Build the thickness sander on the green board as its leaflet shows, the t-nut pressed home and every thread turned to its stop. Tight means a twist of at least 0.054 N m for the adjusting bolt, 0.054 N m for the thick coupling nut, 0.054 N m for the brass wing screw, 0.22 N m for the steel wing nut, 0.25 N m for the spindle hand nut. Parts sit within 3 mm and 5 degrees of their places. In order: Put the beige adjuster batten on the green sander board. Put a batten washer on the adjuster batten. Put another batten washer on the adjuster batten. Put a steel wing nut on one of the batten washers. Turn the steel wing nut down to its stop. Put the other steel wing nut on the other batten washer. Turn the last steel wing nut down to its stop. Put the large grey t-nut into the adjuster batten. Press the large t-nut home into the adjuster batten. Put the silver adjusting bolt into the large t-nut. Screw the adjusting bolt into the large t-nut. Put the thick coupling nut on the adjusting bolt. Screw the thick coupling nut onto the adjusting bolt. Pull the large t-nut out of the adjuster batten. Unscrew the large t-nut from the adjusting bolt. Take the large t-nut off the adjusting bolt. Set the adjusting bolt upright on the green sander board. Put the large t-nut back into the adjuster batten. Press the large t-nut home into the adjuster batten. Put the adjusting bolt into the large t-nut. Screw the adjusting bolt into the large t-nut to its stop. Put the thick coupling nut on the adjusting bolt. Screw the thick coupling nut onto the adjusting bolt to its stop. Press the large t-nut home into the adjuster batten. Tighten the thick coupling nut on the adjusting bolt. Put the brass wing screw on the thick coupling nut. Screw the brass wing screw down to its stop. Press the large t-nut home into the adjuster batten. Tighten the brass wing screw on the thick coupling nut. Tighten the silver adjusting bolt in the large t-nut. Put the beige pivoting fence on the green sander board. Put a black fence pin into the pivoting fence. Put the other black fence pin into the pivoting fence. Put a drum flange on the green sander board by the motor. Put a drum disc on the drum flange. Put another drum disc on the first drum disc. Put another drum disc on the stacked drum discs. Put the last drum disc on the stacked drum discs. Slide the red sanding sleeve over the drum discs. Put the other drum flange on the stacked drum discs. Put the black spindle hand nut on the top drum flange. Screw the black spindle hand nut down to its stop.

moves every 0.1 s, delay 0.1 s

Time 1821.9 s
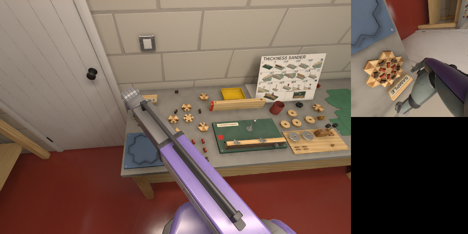C552 R449669403546564561415551512054t515498622i515598620m506536586r491532578l482532570e463620350

R560505503495528495500t500511491i500491497
R561503501496528495500t500511487i500490490
R561502500497527494500t500509488i500490486
R562500498499526494500t501509492i501490487
R561499496500526494500t501509495i501490493
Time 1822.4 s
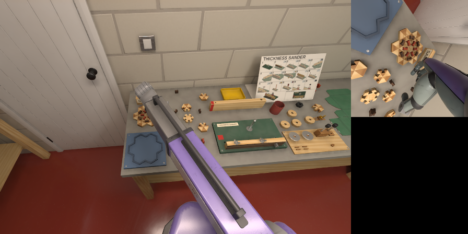C552 R479672403573563528432559544029t515514609i515582610m506536586r491532578l482532570e474621358

R562498494500526495500t501508497i501490497
R561498493501526495500t500504499i500498499m500500499r500499499l501500500
R562498492501525494500t500500499i500499499m500501500
R562498491502525494500t500502499i500498500l500500501
R562497490502525493500t501503499m500500501
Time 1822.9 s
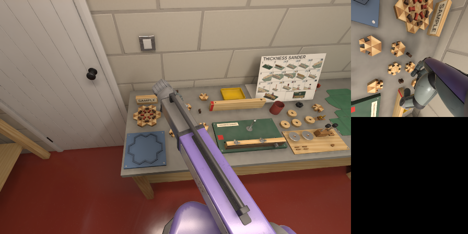C552 R510671399583556493463563568018t516522605i517573605m506536586r491531578l482532570e489622362

R562496488503526493500t500501500i500498500l500500501
R561496487503526493500t501504499i501495498m500498497r500499497l501500497
R562496486503526493500t500499500i500499500m500500501r500501500l501501500
R562496486504526492500t500501499i500497499m500500499r500500499l501500500
R562496485504526491500t500499500i500502501m500501502r500501501l500500502
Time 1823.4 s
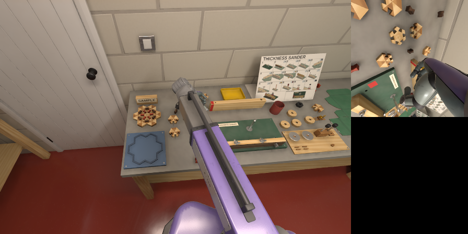C552 R540670392578548460503561579012t517525604i517569605m506535586r491531577l482532569e508624367

R562497484504526490500
R561497483504526490500
R562498483504527489500
R562498483504526489500
R562499483504526488500
